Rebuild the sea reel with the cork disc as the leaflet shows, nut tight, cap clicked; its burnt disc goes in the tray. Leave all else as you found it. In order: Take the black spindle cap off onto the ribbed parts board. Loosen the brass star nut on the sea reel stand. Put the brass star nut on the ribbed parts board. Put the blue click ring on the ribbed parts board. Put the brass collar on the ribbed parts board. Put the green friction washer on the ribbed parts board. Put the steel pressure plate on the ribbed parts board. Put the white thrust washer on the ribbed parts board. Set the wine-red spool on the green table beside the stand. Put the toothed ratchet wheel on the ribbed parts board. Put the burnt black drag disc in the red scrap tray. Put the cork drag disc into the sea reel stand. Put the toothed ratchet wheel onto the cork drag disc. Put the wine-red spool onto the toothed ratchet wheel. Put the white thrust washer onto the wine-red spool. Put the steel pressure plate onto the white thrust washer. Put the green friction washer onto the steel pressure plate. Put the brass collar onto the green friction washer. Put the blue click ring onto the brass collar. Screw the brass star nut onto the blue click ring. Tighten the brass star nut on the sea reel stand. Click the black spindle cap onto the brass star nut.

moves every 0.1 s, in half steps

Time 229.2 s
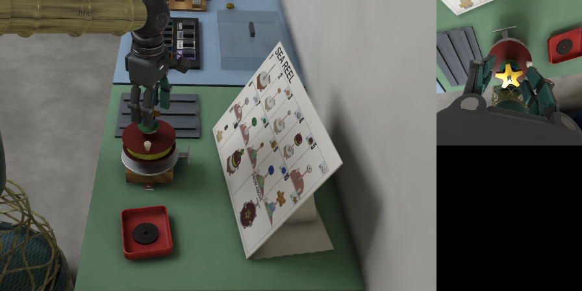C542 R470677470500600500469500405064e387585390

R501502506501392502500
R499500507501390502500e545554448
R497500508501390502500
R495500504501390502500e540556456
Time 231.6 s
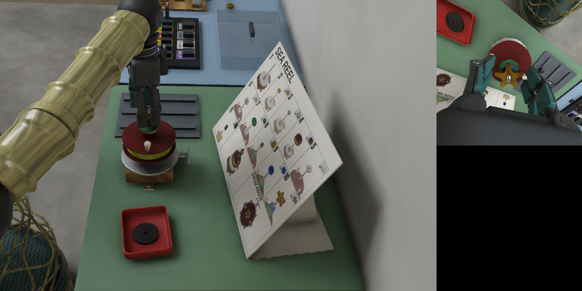C542 R467677469500600500468500595064e420639360

hold
hold
hold
R499500503500510500500
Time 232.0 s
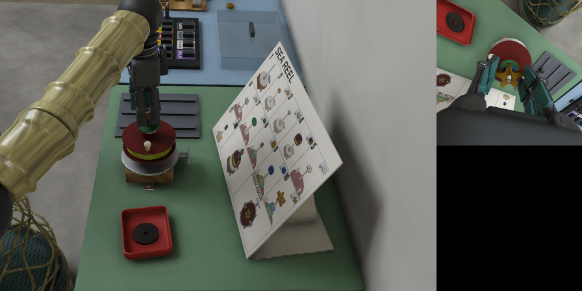C542 R467677469500600500469500595050e420639360

R498500505500548500500e491480504
R496500506500586500500
R499500507500604500500e480456509
R499500507500606500500
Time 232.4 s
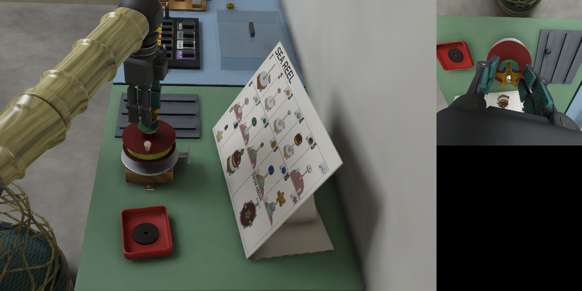C542 R467677470500600500532500595050e417632361

R501500508500608500500e478452514
R501500508500610500500e477454517
R503500507500610500500e476452519
R505500507498608501500e475448522
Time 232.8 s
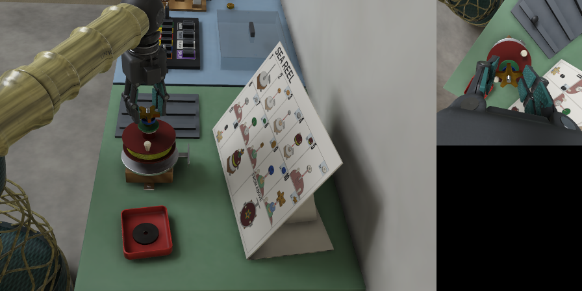C542 R467677471500600500591500540050e412621365

R504502505498610501500e473446523
R506502504498610501500
R505502502498610501500e469448529
R505502502498610501500
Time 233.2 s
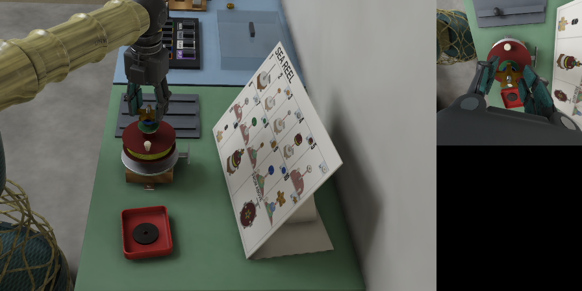C542 R469677472500600501591500459050e405609370

R506502499498610501500e469448533
R505502498498610501500
R504502498498610501500e464448538
R503502497498610501500
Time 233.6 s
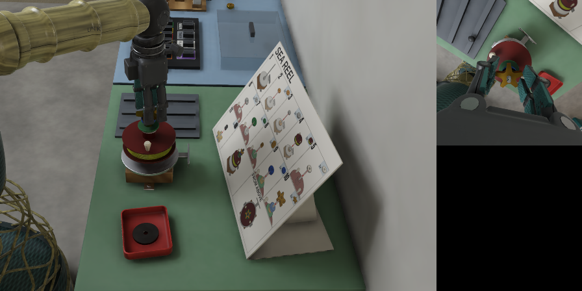C542 R470677471500600501531501405050e397598378

R502502495498608501500e459448546
R500502496498610501500e459448551
R500502496498610501500e458448558
R498502496498610501500e456450563
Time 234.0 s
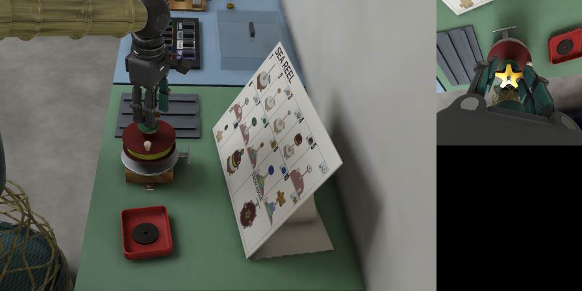C542 R470677469500600501450501413050e388586389

R496502495498610501500
R496502495498610501500e453452577
R495502498496610502500e456458583
R495502498496606502500
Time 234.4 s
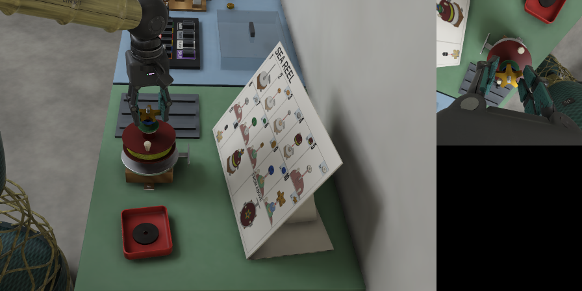C542 R469677468500600501402501479050e378576404

R496502500498568501500
R498502501498524501500
hold
hold
R500500500500500500500
